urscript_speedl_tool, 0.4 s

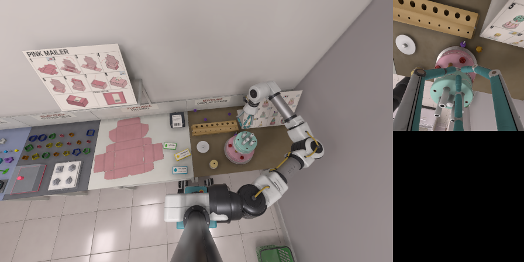R 318 882 448, 0 98 -17, 98 -3 -19, 14, tips 0 -13 200, 12 6 200, -11 7 200. Base. Camera 1112, 0 91 42, 100 1 0

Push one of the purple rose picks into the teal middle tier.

speedl(in_tool([0.112, -0.015, 0.190, 0.04, -0.20, 0.37]), a=5)
rq_move(235)
set_thumb([0.000, 0.000, 0.000])
set_index([0.000, 0.000, 0.000])
set_middle([0.000, 0.000, 0.000])
set_base([0.000, 0.000, 0.000])
